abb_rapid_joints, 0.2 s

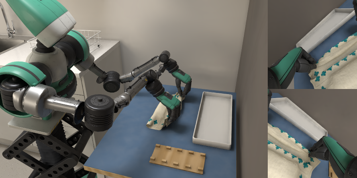R joints 90 9 -91 83 43 -84 89, 566 69 48, 0 0 -100, 98 -18 0, 0, tips 15 41 126, 22 52 126, 4 50 127, -13 47 121, -28 49 109. L joints 39 18 1 93 26 -86 -12, 611 282 46, -1 0 -100, -97 24 1, 0, tips 15 -39 126, 21 -53 126, 4 -49 127, -13 -47 122, -28 -49 110. Torso joints 204. Base. Camera 605 -842 705, -19 85 -49, 98 19 -6
T_ROB_R: MoveAbsJ [90.2,8.7,-91.1,83.5,43.5,-84.4,88.9], vmax, fine, tool0;
T_ROB_R: g_MoveTo 0.0;
T_ROB_R: Set_thumb [15.0,40.8,126.0];
T_ROB_R: Set_index [22.3,52.4,126.3];
T_ROB_R: Set_middle [3.6,49.8,126.7];
T_ROB_R: Set_ring [-12.7,46.9,121.4];
T_ROB_R: Set_little [-27.7,48.8,109.3];
T_ROB_L: MoveAbsJ [39.3,17.9,1.0,92.6,26.1,-86.3,-11.6], vmax, fine, tool0;
T_ROB_L: g_MoveTo 0.0;
T_ROB_L: Set_thumb [15.5,-39.3,126.0];
T_ROB_L: Set_index [21.4,-52.5,126.3];
T_ROB_L: Set_middle [4.0,-48.6,126.7];
T_ROB_L: Set_ring [-12.6,-46.8,122.0];
T_ROB_L: Set_little [-28.0,-48.8,109.7];
Set_torso [204.2];
Set_base [0.0,0.0,0.0];

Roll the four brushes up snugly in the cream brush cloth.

T_ROB_R: MoveAbsJ [90.8,8.6,-90.3,85.8,43.9,-87.7,91.1], vmax, fine, tool0;
T_ROB_R: Set_thumb [16.0,57.2,120.9];
T_ROB_R: Set_index [20.6,43.5,123.3];
T_ROB_R: Set_middle [4.1,44.6,124.1];
T_ROB_R: Set_ring [-12.6,46.5,121.2];
T_ROB_R: Set_little [-27.5,49.6,109.1];
T_ROB_L: MoveAbsJ [38.5,18.7,2.0,95.5,27.0,-88.5,-11.3], vmax, fine, tool0;
T_ROB_L: Set_thumb [16.2,-54.4,121.1];
T_ROB_L: Set_index [20.5,-44.6,124.0];
T_ROB_L: Set_middle [4.5,-44.3,124.3];
T_ROB_L: Set_ring [-12.6,-47.2,122.0];
T_ROB_L: Set_little [-27.9,-49.2,109.6];
